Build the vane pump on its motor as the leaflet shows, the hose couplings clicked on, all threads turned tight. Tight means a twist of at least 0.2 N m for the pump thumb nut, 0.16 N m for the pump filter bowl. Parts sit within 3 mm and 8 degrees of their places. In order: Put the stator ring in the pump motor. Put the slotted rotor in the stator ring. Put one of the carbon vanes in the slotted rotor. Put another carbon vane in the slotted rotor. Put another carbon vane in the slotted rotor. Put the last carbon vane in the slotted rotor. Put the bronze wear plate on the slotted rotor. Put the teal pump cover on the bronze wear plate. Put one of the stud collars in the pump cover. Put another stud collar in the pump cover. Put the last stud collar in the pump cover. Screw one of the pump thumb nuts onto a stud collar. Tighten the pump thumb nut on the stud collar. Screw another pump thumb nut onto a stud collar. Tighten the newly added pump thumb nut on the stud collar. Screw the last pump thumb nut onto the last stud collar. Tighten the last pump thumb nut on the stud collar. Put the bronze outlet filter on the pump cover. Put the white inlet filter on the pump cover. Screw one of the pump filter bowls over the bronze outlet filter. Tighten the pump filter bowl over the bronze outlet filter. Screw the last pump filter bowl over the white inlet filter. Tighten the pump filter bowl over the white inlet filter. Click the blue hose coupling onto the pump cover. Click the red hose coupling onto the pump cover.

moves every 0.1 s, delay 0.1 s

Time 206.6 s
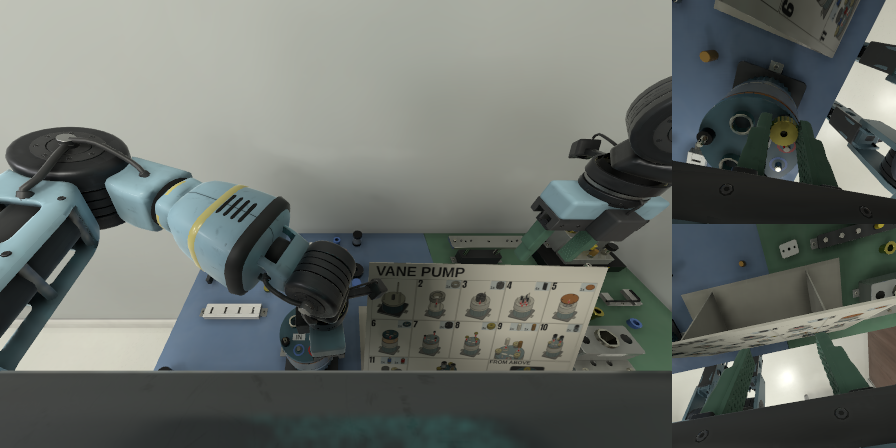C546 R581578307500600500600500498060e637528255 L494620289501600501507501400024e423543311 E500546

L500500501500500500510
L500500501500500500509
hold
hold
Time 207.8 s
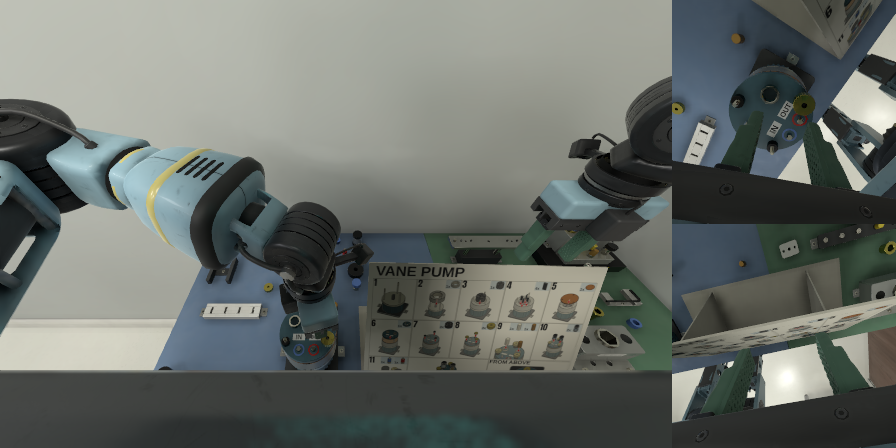C546 R581578307500600500600500498060e637528255 L488607296501600501532501405040e411535308 E500546

L477508525500482499500e474505492
L478509525500482499500
L477512524500482500500
L477513524500482500500
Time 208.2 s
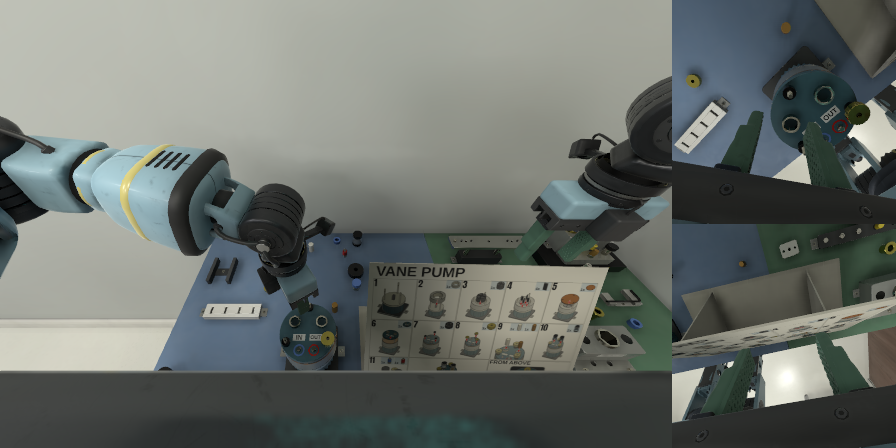C546 R581578307500600500600500498060e637528255 L479610305501600501553500415040e402537305 E500546

L478514523500482500500
L479515523500482500500
L479516523500482500500
L479517522500482500500
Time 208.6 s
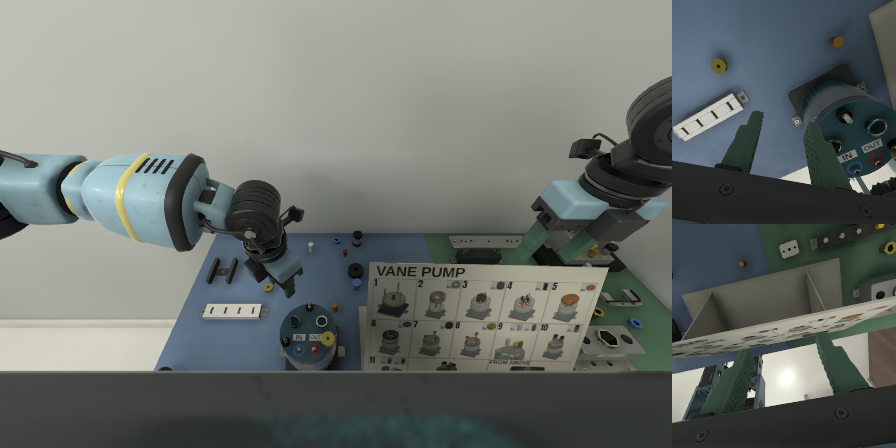C546 R581578307500600500600500498060e637528255 L468617317501600501577500436040e393542301 E500546

L480518521500482500500
L480519521500482500500
L481521521500482500500
L482523519500481500500
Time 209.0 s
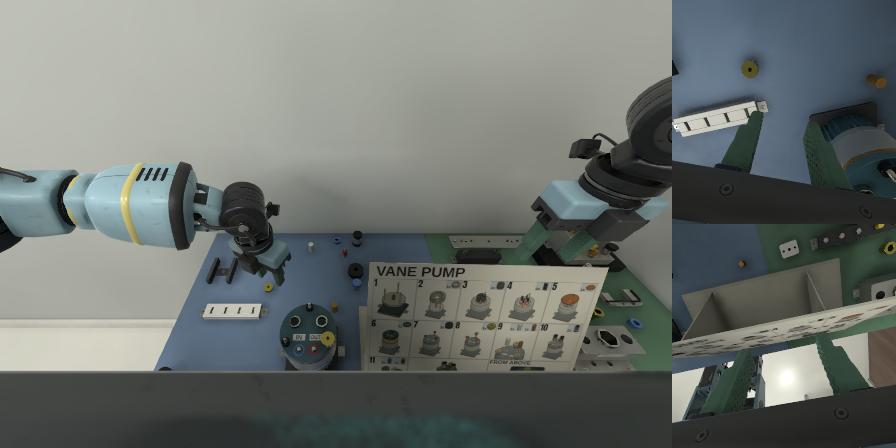C546 R581578307500600500600500498060e637528255 L459625327501600501592500460040e390547299 E500546

L484525517500482500500e498510498
L486527516501482500500
L489529513501482500500
L493531508500486500500
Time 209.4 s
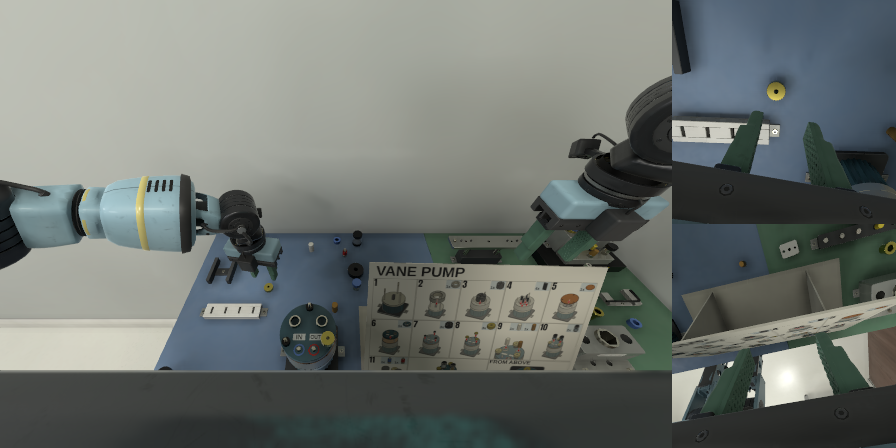C546 R581578307500600500600500498060e637528255 L453635334501600502599499483040e389551299 E500546

L496528504500490500500
L499517501
hold
hold
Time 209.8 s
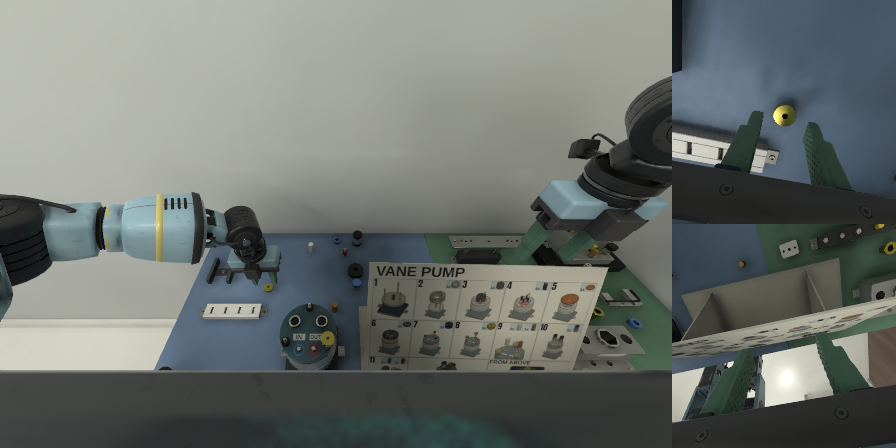C546 R581578307500600500600500498060e637528255 L452646336501600502600499499040e391557299 E500546

L500500500
L500501500
L500505500500499500500
L501511500499499500500
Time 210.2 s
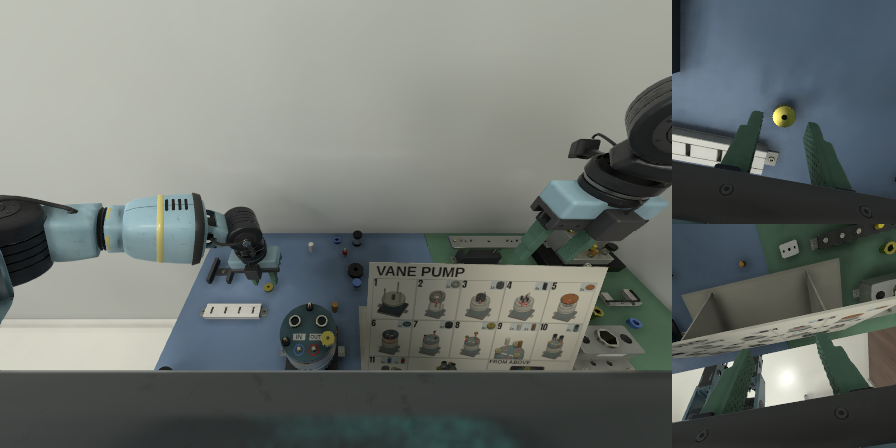C546 R581578307500600500600500498060e637528255 L452647336501600502600499500040e391558299 E500546

L501516500
L501518500
L500514500
L500508500
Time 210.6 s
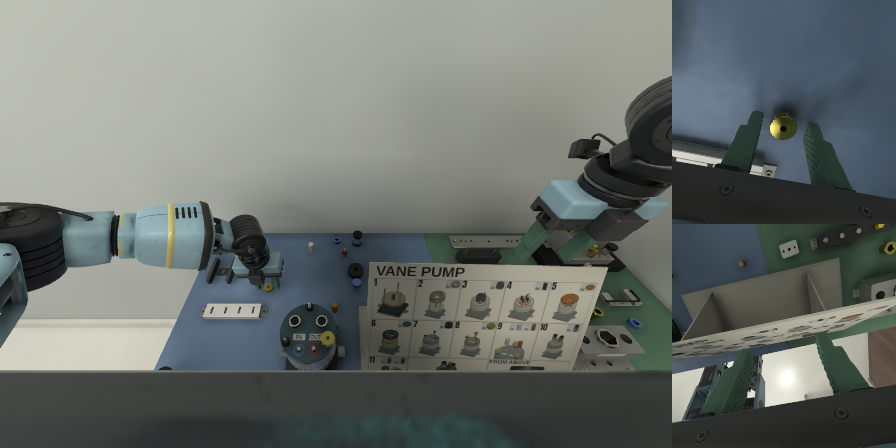C546 R581578307500600500600500498060e637528255 L452654336501600501600499500040e393562299 E500546

hold
hold
L500500500500500500460
hold
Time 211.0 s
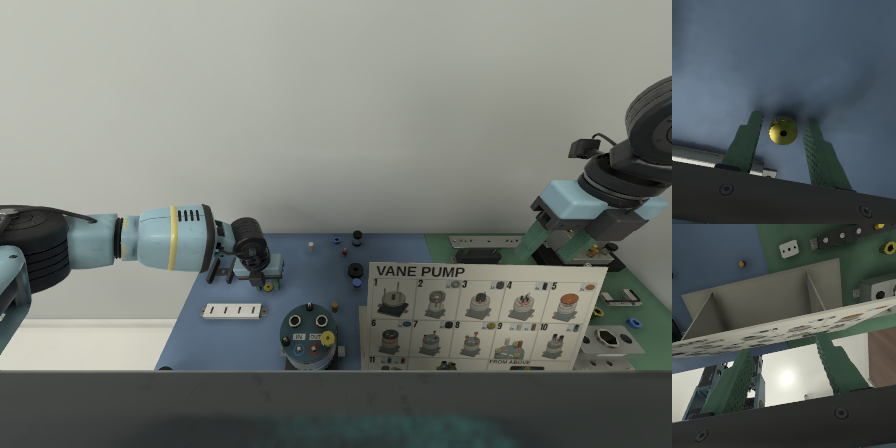C546 R581578307500600500600500498060e637528255 L452655336501600501600499500032e394562299 E500546

hold
hold
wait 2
L500488500500498500500
L500476499500494500500
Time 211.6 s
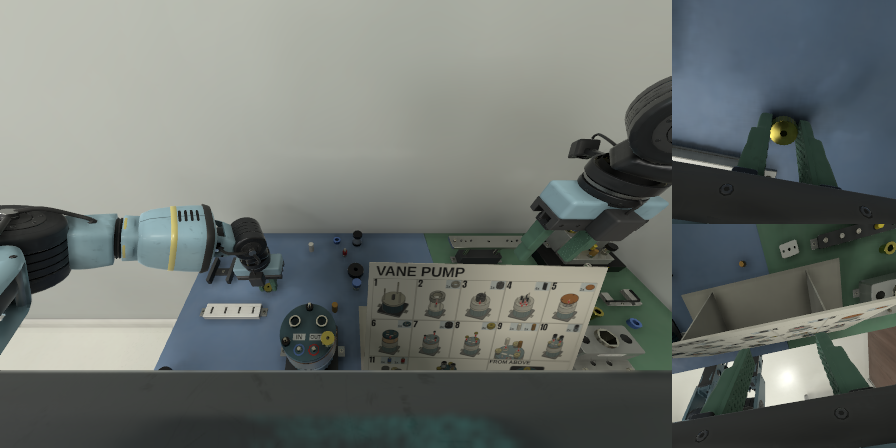C546 R581578307500600500600500498060e637528255 L452654336501600501600499500024e393561299 E500546

L501472498500489500500
L502477494500484500500
L504479492500482500500e496487499
L505480491499482500500
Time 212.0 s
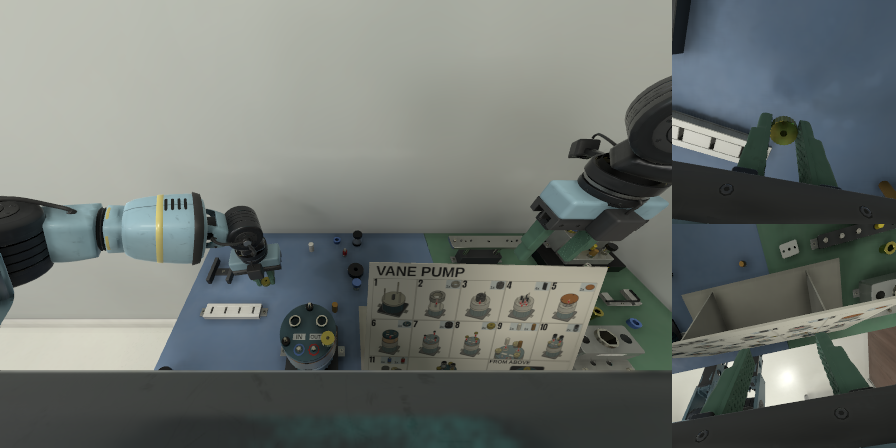C546 R581578307500600500600500498060e637528255 L452643334501600502598499519024e390556298 E500546

L506480490499482500500
L506482487499482500500
L507482486500482500500
L507484485500482500500
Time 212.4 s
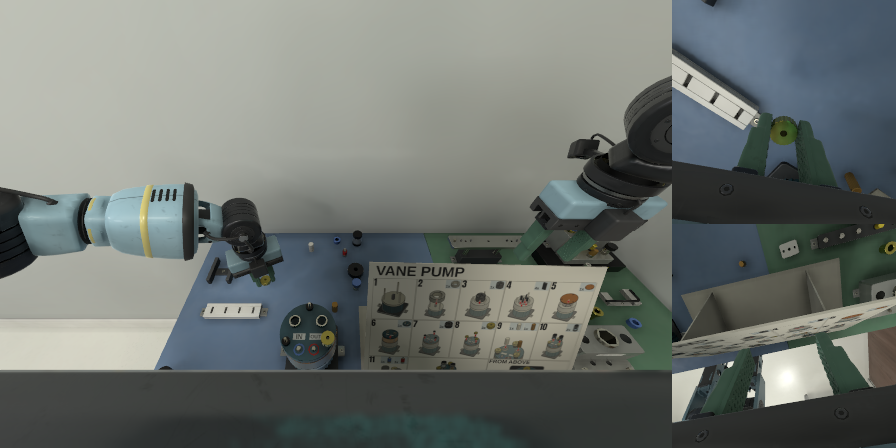C546 R581578308500600500600500498060e637528255 L455636330500600501591499542024e389553298 E500546

L507485485500482500500
L508485485499481499500
L508485484499481499500
L508486483499482500500
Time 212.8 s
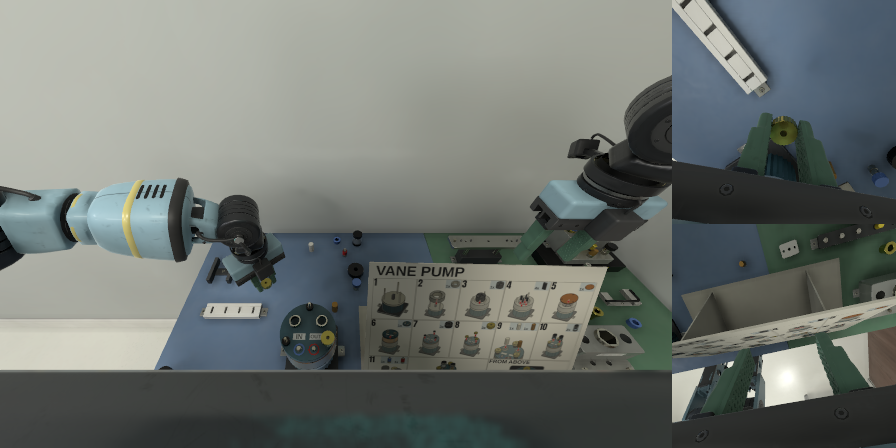C546 R581578308500600500600500498060e637528255 L458628323501600501573499569024e387550297 E500546

L509487483500482500500
L509487483500482500500
L509487483499482500500
L509488483499482500500e504493503
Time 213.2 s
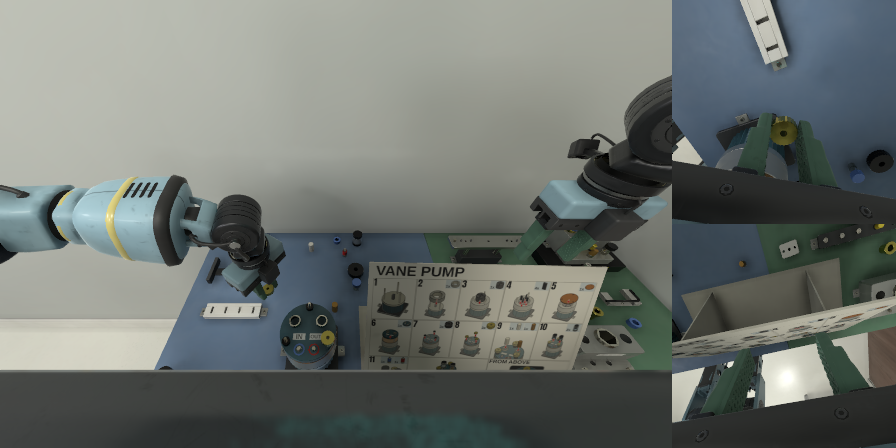C546 R581578308500600500600500498060e637528255 L462622315500600502551498586024e388548298 E500546

L509489482500482500500
L508489482500482500500
L509488482499482500500
L509489482499482500500
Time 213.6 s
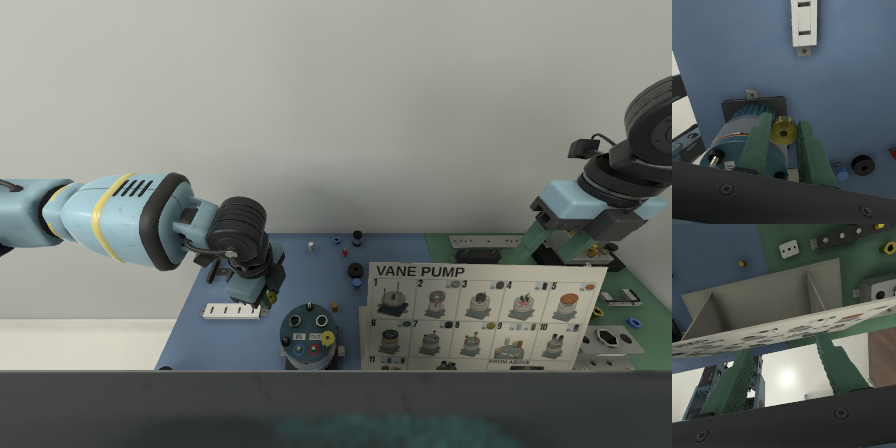C546 R581578307500600500600500498060e637528255 L465618308500600502529498596024e389546299 E500546

L509490482500481500500
L509491481500481500500
L510492481499482500500
L510492481499482500500
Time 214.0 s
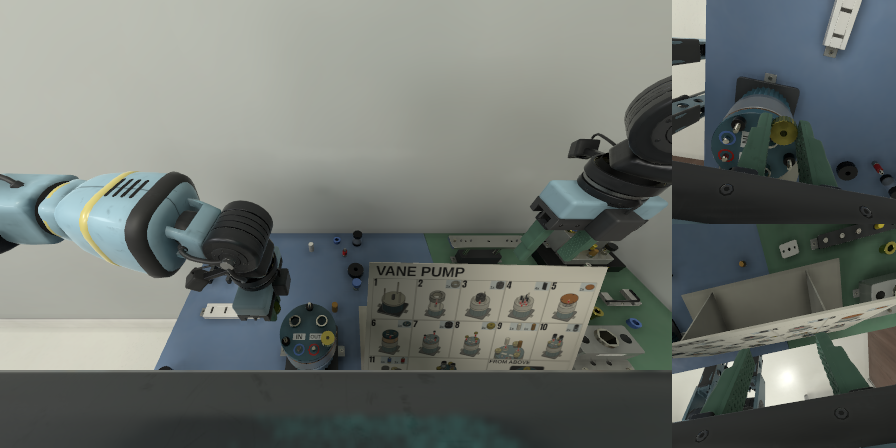C546 R581578307500600500600500498060e637528255 L469613299500600501498499600024e393545301 E500546

L510494480499482500500
L510497480500482500500e512498507
L508507485500485500500e511503506
L505514491500489500500e507509504
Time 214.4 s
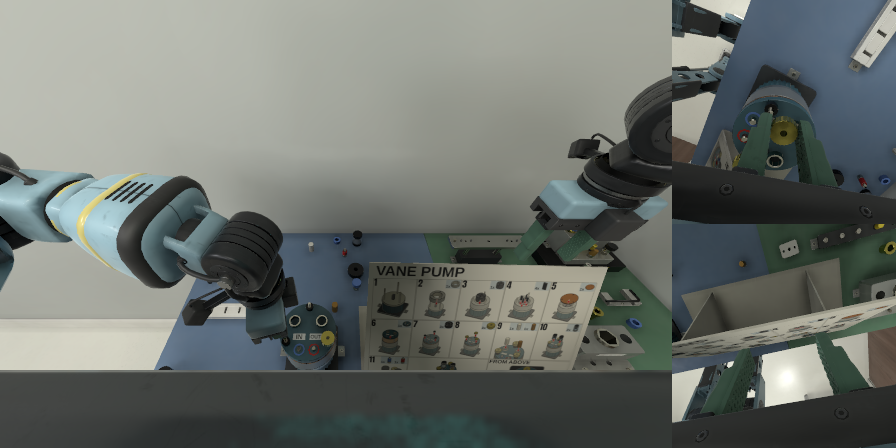C546 R581578307500600500600500498060e637528255 L473611291500600501474499597024e397545303 E500546

L502511496499494500500e503508502
hold
hold
hold
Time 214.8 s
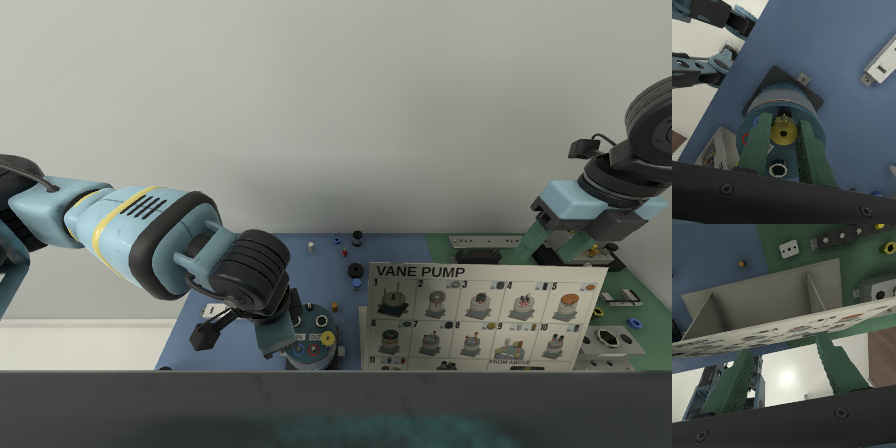C546 R581578307500600500600500498060e637528255 L474614289500600500464500593024e399547304 E500546

L500501501501500500500
hold
L500502501501500500500
L500504500
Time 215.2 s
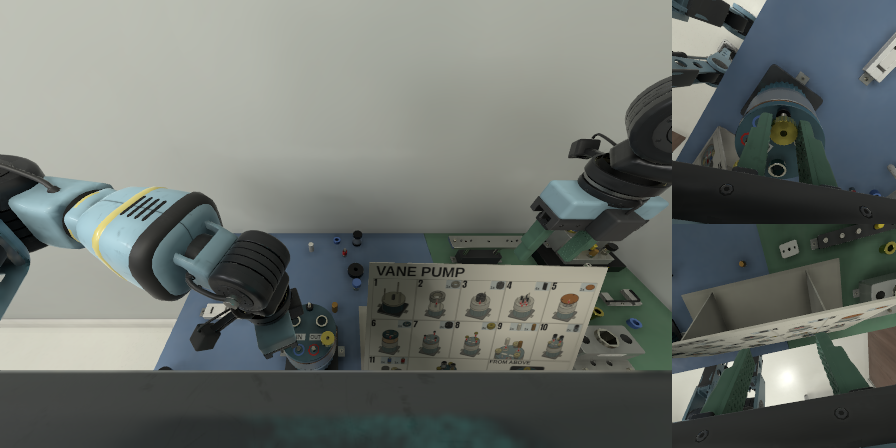C546 R581578307500600500600500498060e637528255 L474615289500600501464499593024e399547304 E500546

L500506500
L500506500
L500506500
L500505500
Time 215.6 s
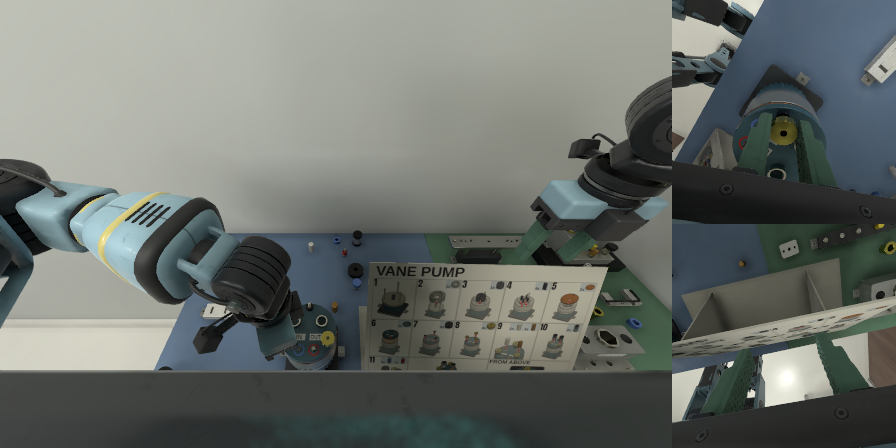C546 R581578307500600500600500498060e637528255 L474617289500600502464498593024e399549304 E500546

L500503500
hold
hold
hold
L500501501500503500500
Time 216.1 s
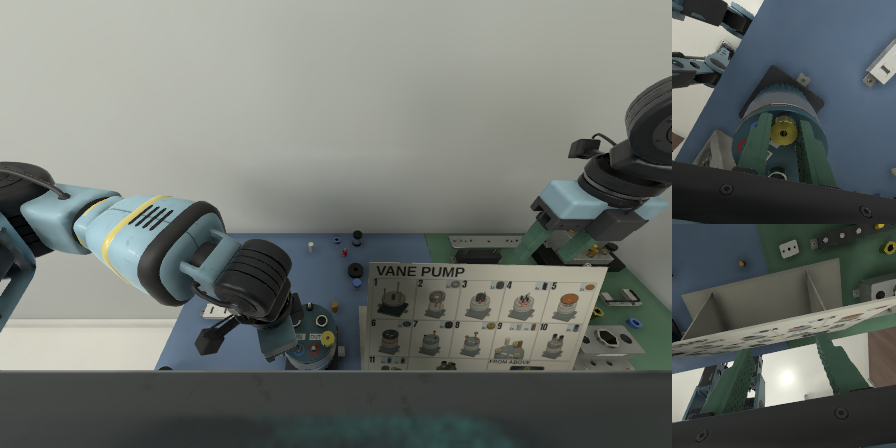C546 R581578307500600500600500498060e637528255 L474618289500600501464499593024e399550304 E500546

L500501501500522500500
L500501501501542500500e501493501
L500501501501550500500
L500501500501552500500
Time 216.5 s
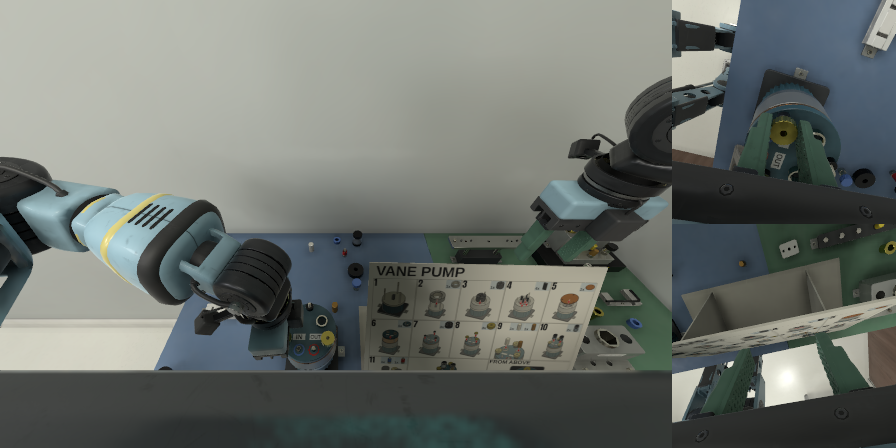C546 R581578307500600500600500498060e637528255 L474618289500600501514499599024e400547304 E500546

L500501500501553500500e503491501
L500501500501553501500
L500501500501552501500
L500501499501552500500e503492501
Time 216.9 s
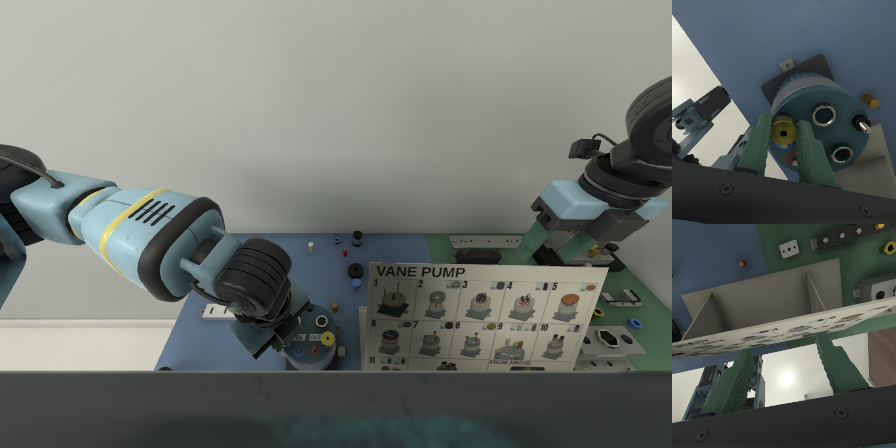C546 R581578307500600500600500498060e637528255 L474618289500600501574499567024e400544305 E500546

L500501499501552500500
L500501499501552500500
L499501499501552500500e503491500
L499501499501553501500
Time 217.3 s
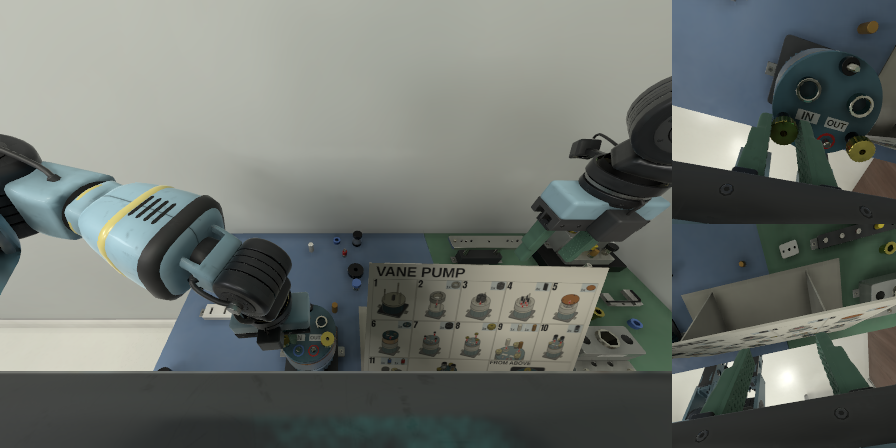C546 R581578307500600500600500498060e637528255 L474618289501600501599500485024e402540305 E500546

L499501499501553501500
L499501499501552501500
L498501499501552501500e504491500
L498501499501552501500
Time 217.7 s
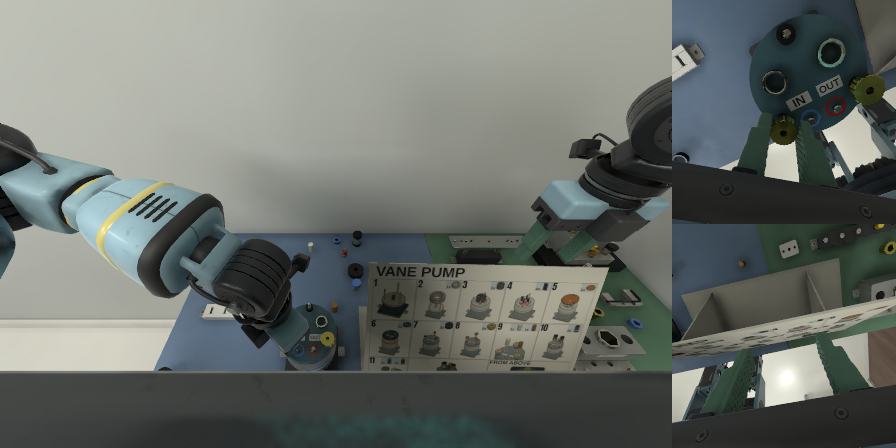C546 R581578307500600500600500498060e637528255 L475618289501600501566500425024e402538305 E500546

L498501499501552502500
L498501500501548502510
L498501500501530501509e504494501
L499501500501511500500
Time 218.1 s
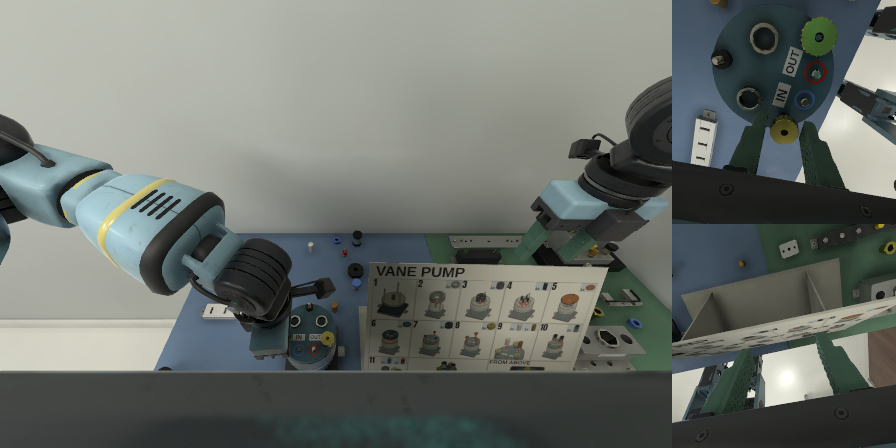C546 R581578307500600500600500498060e638528255 L474619289501600501498501400033e404534305 E500546

hold
hold
hold
L500500500500477500500
L500500500500453500500
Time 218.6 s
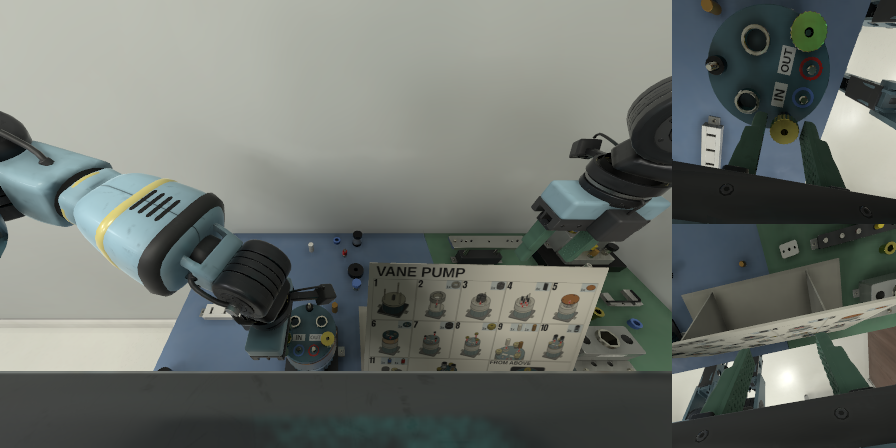C546 R581578307500600500600500498060e637528255 L474619289500600501500501400033e404535305 E500546

L500500500500445500500
L500500500499445499500e498506499
L500500500499445499500
L499500500499445500500
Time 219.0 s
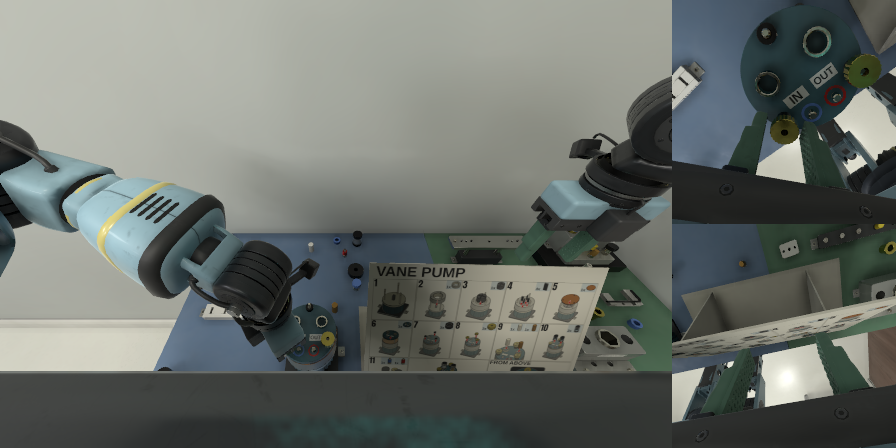C546 R581578307500600500600500498060e637528255 L474619289500600502573501432033e403538305 E500546

L500500500500445500500
L500500500500445499500
L500501500500445499500e497507499
L499500500499444500500
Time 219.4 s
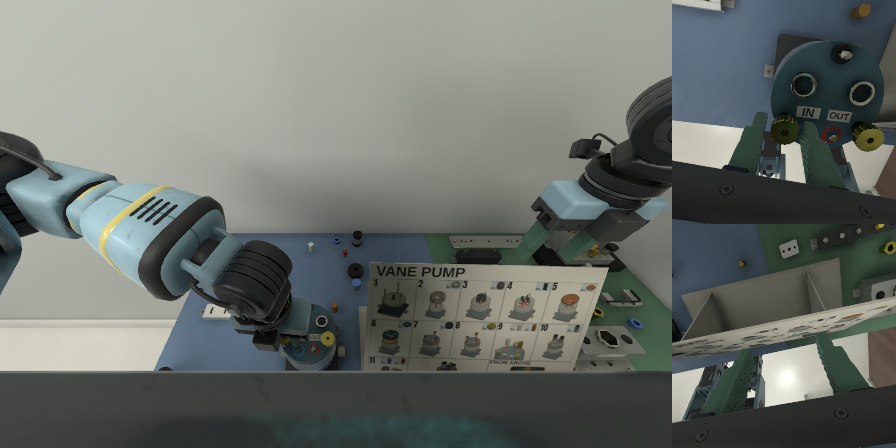C546 R581578307500600500600500498060e637528255 L474619289500600502600499509033e401542305 E500546

L500500500499445499500
L500501500500445499500
L500500500500445500500e499507500
L500500500500445500500
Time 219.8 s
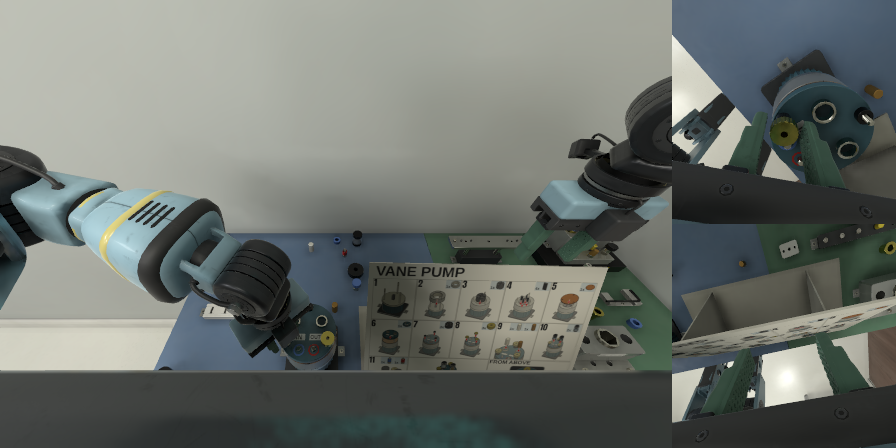C546 R581578307500600500600500498060e637528255 L474619289500600502560499580033e400546305 E500546

L500500500500445499500
L500500500500445499500e497508498
L500500500499444499500
L500500500499445499500
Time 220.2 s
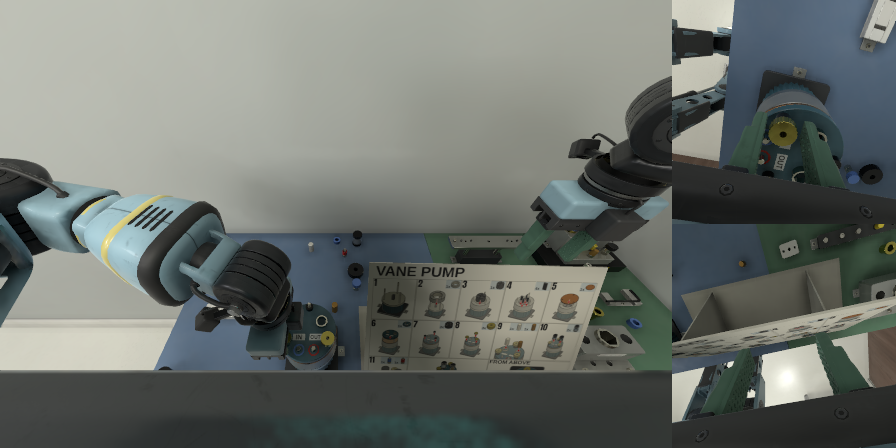C546 R581578307500600500600500498060e637528255 L474619289500600502481498598033e399550304 E500546

L499501500500445500500e499508500
L500500500500445500500
L500500499500445499500
L500500500500449500500
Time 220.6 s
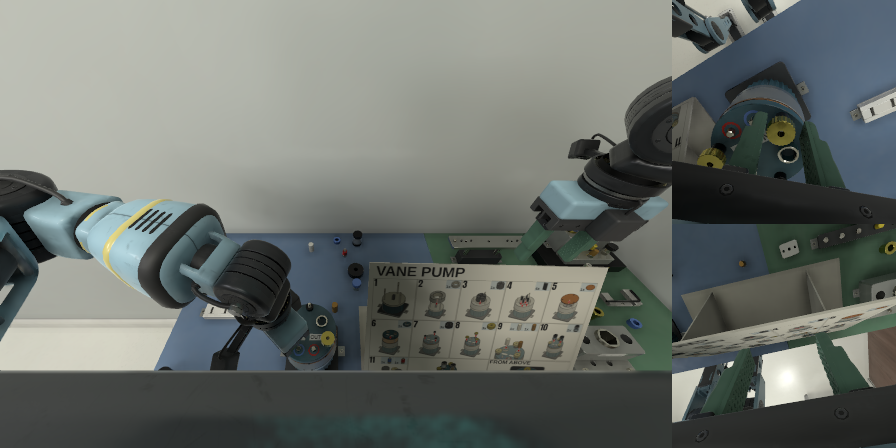C546 R581578307500600500600500498060e637528255 L474619289500600502414499552033e398554303 E500546

L500500500500468500500
L500500500500488500500
hold
L500500500500500500488
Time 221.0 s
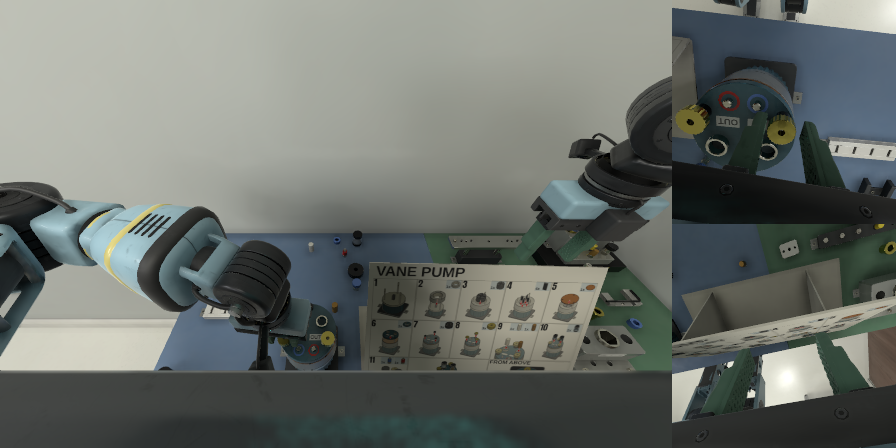C546 R581578307500600500600500498060e637528255 L474619289500600502401500515033e398556303 E500546

hold
hold
hold
L498500501500504500500e500495500
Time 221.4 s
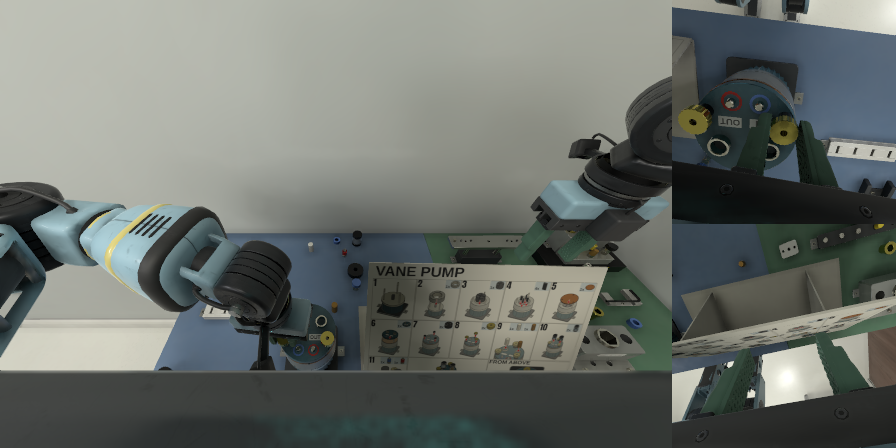C546 R581578307500600500600500498060e637528255 L474619289500600502401500515025e398556303 E500546

L498500501500524501500e500492501
L498500501500544501500
L498500501500554501500
L498500501501556501500e502488502
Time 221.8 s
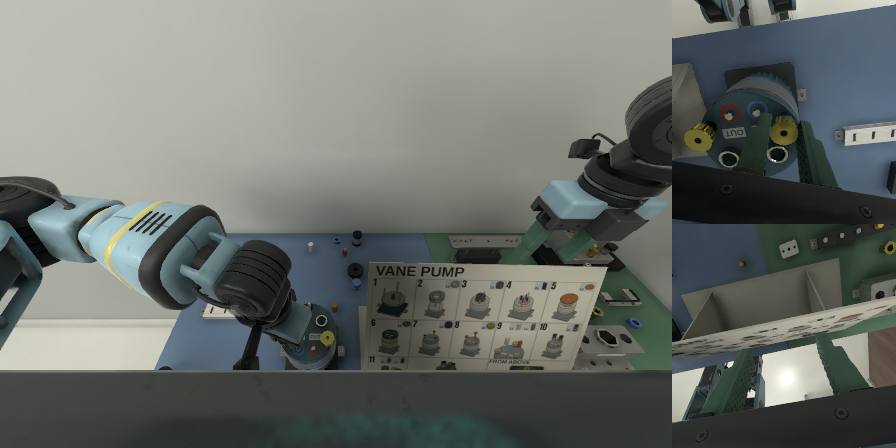C546 R581578307500600500600500498060e637528255 L474619289501600501417500556025e398553304 E500546

L498500501501556501500
L498500501501556501500
L499500501501556501500e503489502
L499500500501556501500
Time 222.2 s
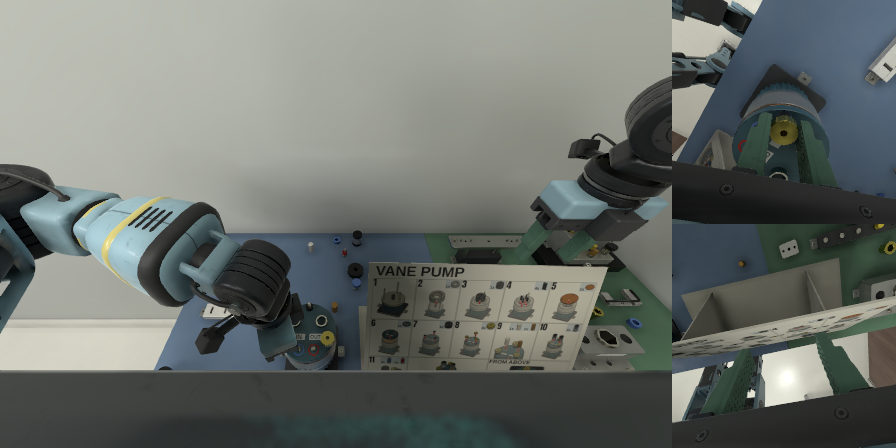C546 R581578307500600500600500498060e637528255 L474619289501600501486499599025e399549304 E500546

L499500500501556501500
L499500500501556501500e503489502
L499500500501556501500
L499500500501555501500
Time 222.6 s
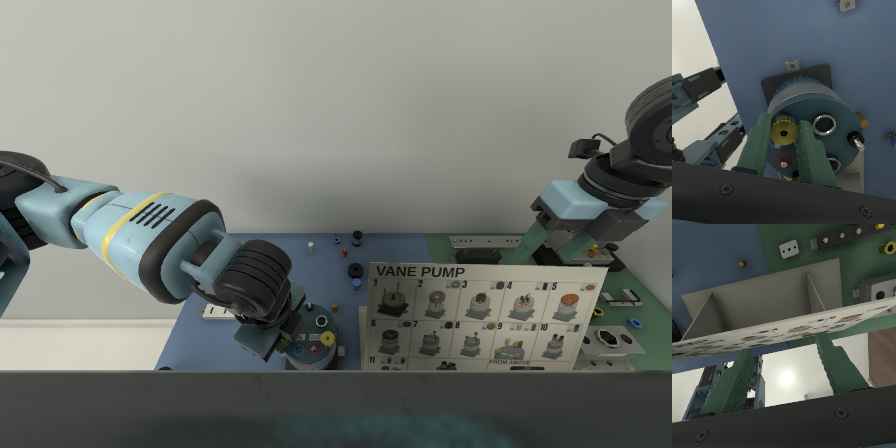C546 R581578307500600500600500498060e637528255 L474619289500600501564499577025e401544305 E500546

L499500500501555501500e503490500
L499500500501555501500
L499500500500556501500
L499500500500556501500e503490501
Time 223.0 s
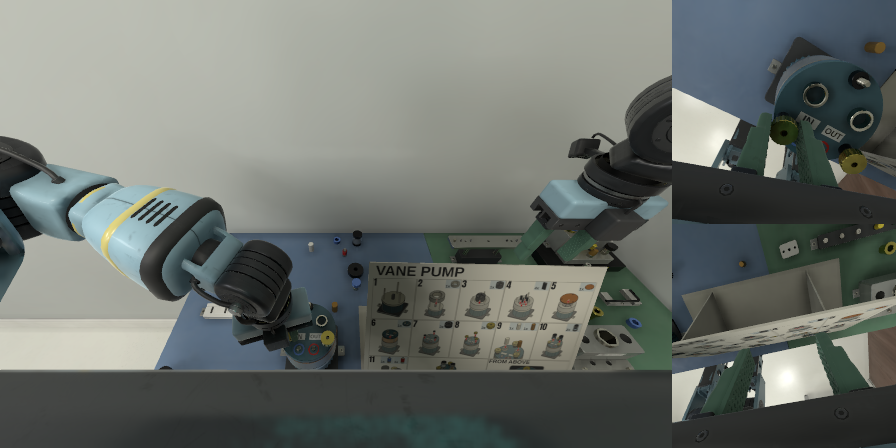C546 R581578308500600500600500498060e637528255 L474619290500600502600500504025e402541305 E500546

L499500500500555501500
L499500500501555501500
L499500500501555501500e504491501
L499500500501555501500
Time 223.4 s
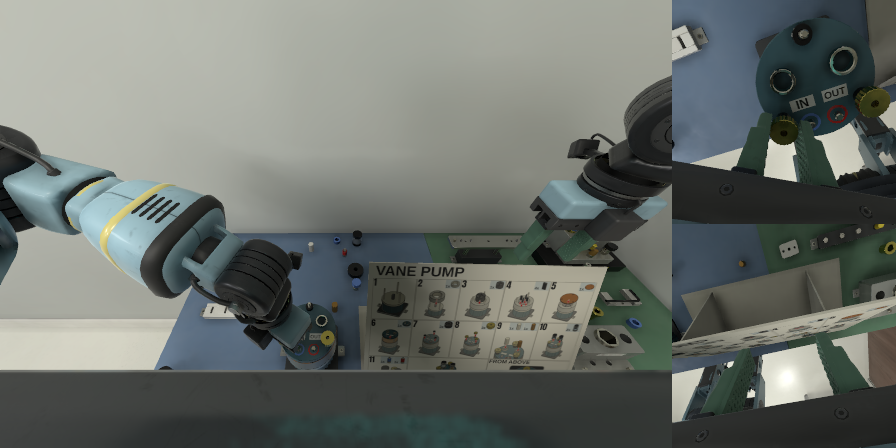C546 R581578308500600500600500498060e637528255 L474619289501600501577500436025e402539305 E500546

L499500500501555501500
L499500500501552501510e505490501
L499500500501533501508
hold
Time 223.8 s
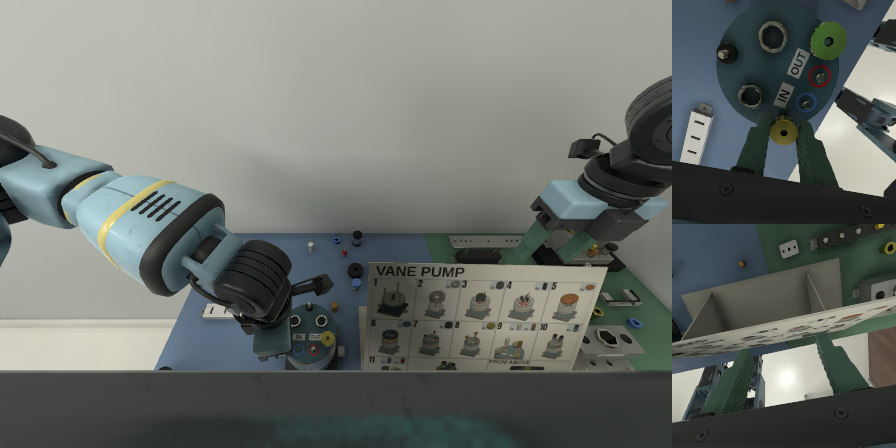C546 R581578307500600500600500498060e637528255 L474619289500600501500501400034e404534305 E500546

hold
hold
hold
L500500500500477500500
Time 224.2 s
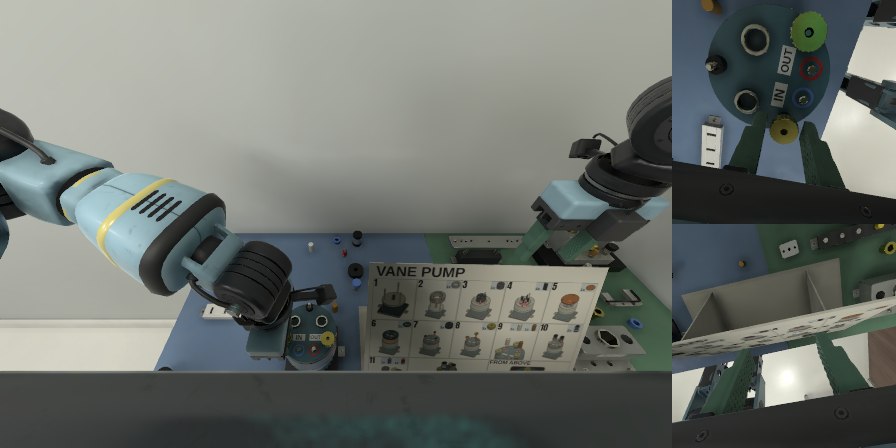C546 R581578307500600500600500498060e637528255 L474619289500600502496502400033e405534305 E500546

L500500500499454499500
L500501500499445499500
L499501500500445500500e498507500
L500500501500445500500
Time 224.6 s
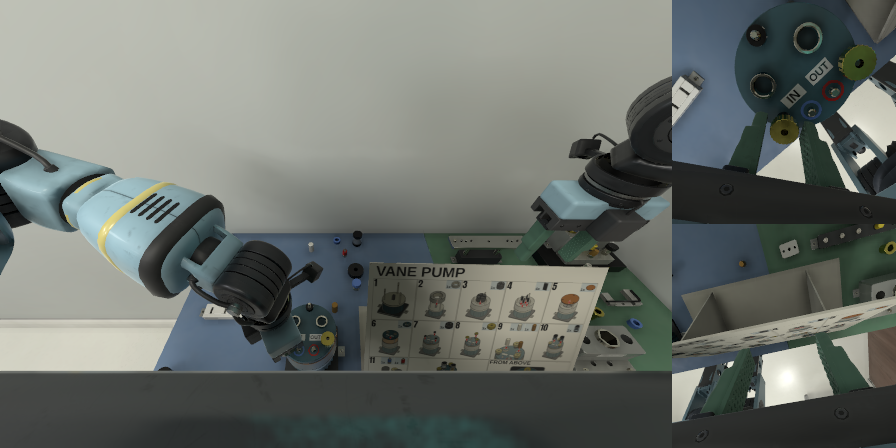C546 R581578307500600500600500498060e638528255 L474619289500600501558501419033e403537305 E500546

L500500500499445499500
L500500500499445499500e496508499
L500500500500445500500
L500500500500445500500
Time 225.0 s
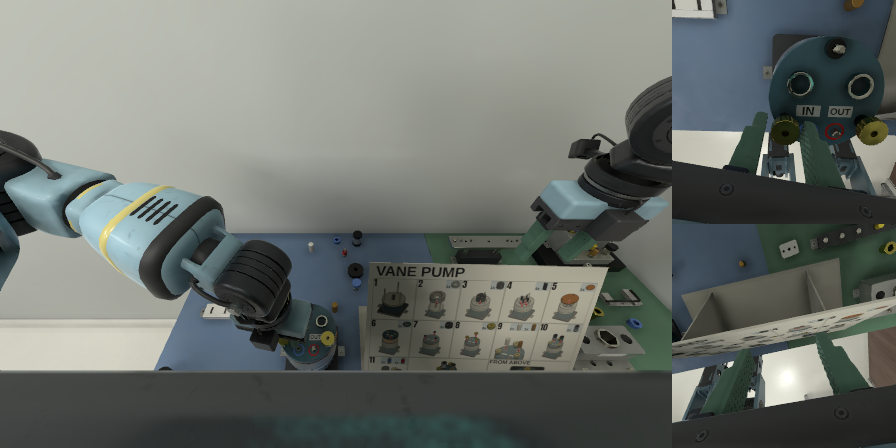C546 R581578307500600500600500498060e638528255 L474619289500600502599500488033e402540305 E500546

L500500500500445499500e496508499
L500500500500445499500
L500500500499445499500
L499501500499445499500e497508499
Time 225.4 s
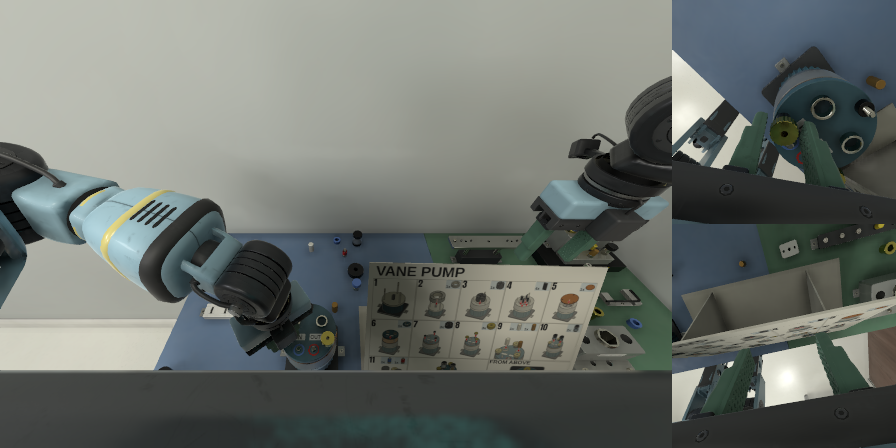C546 R581578307500600500600500498060e637528255 L474619289500600501568499573033e400545305 E500546

L499501500500444500500
L500500500500444500500
L500499500500445499500
L500500500500445499500e497508498
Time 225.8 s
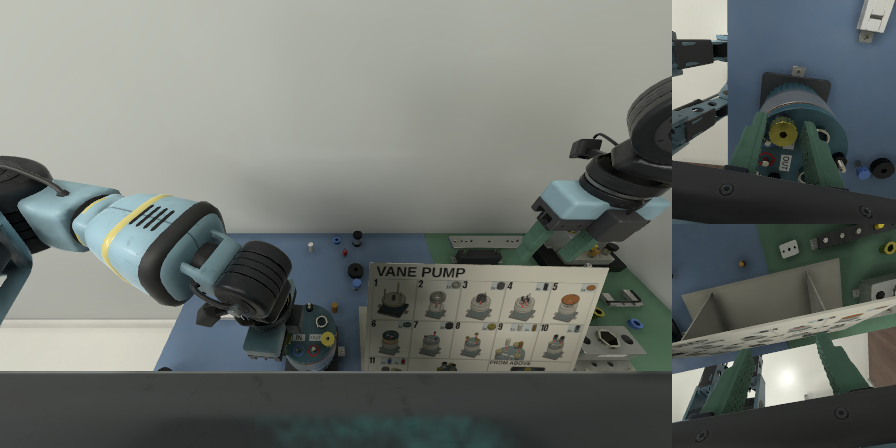C546 R581578307500600500600500498060e637528255 L474619289500600502491498600033e399549304 E500546

L500501499500445499500
L500500500499445500500
L500500500499445500500e499508498
L500500500500445500500
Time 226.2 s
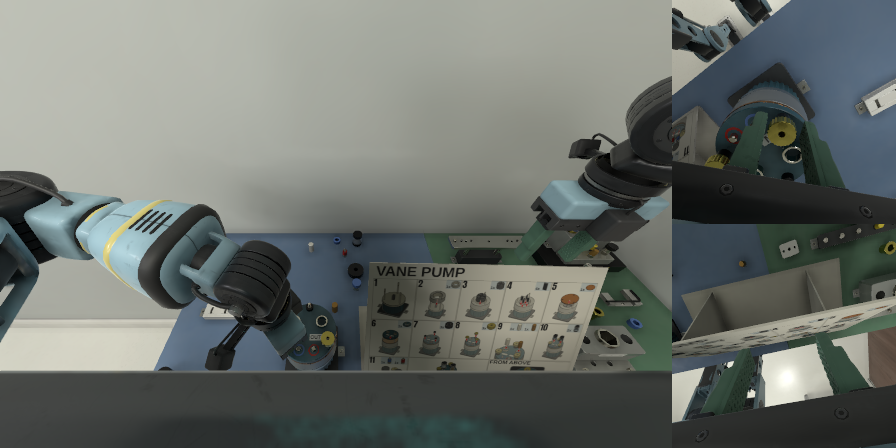C546 R581578307500600500600500498060e637528255 L474619289500600501420499560033e399553303 E500546

L500500500500449499500
L500501500500468499500
L500500500500489500500
hold
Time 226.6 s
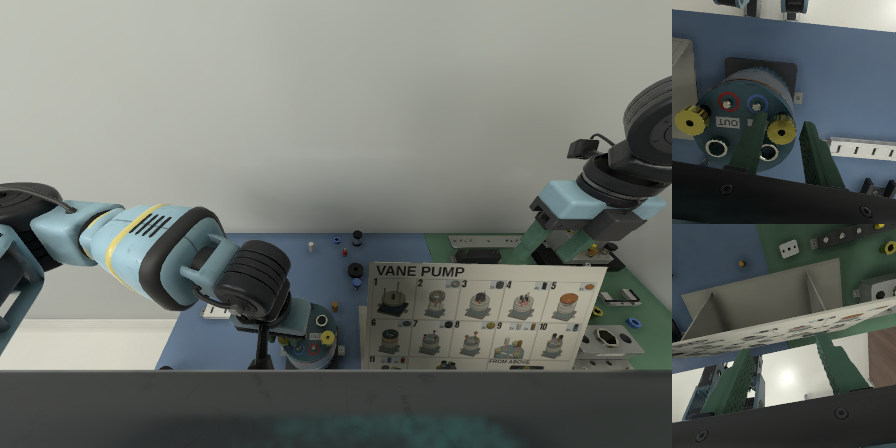C546 R581578308500600500600500498060e637528255 L474619289500600502401500515033e398556303 E500546

L500500500500500500488
hold
hold
hold
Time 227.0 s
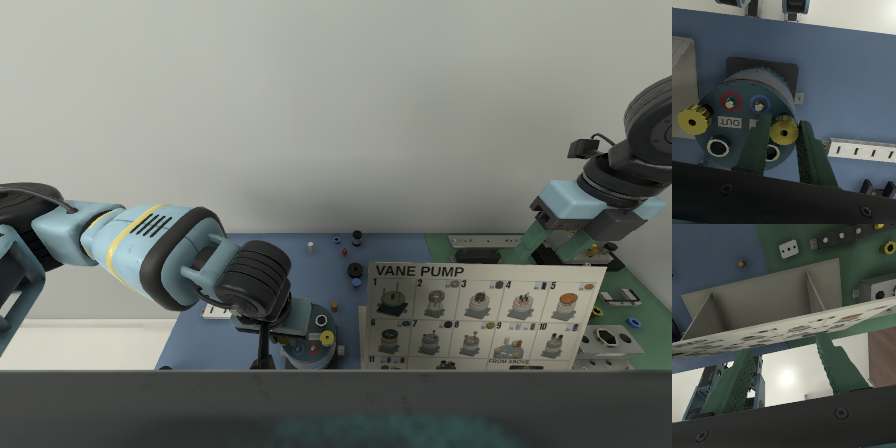C546 R581578308500600500600500498060e637528255 L474619289501600502401500515025e398556303 E500546

L498500500500504501500
L498500500500523501500e501493502
L498500500500544501500
L498500500501554501500
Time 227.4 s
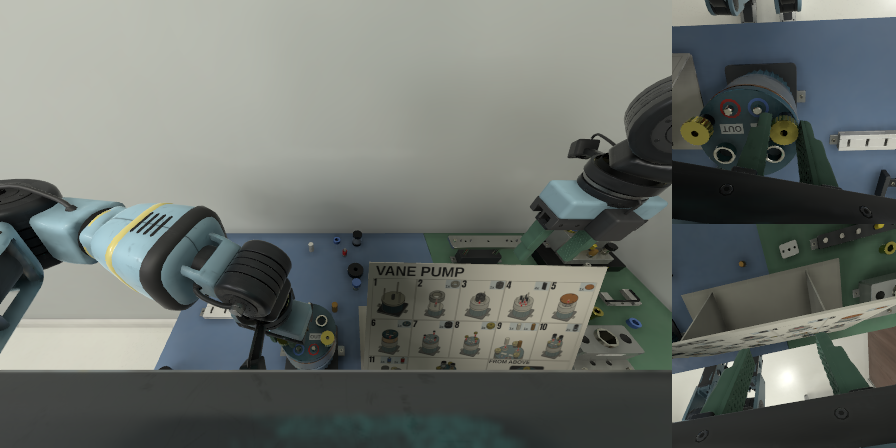C546 R581578307500600500600500498060e637528255 L474619289501600501412500547025e398554303 E500546

L498500500501556501500e502488502
L498500500501556501500
L498500500501556501500
L498500500501556502500e503489502
